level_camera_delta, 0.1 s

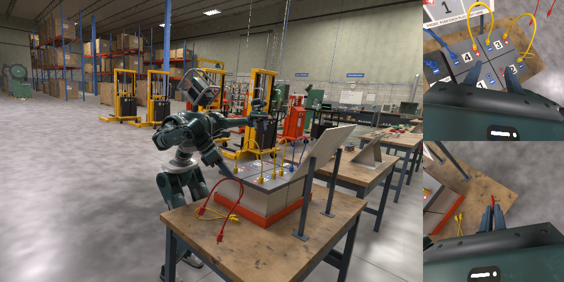R 87 295 793, 66 75 0, 0 0 -100, 6. L 321 217 1434, 7 70 -71, -100 1 -10, 50. Base. Camera 665, 2 22 98, 100 -7 0

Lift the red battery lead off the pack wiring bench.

R500499500500500500494 L500500500
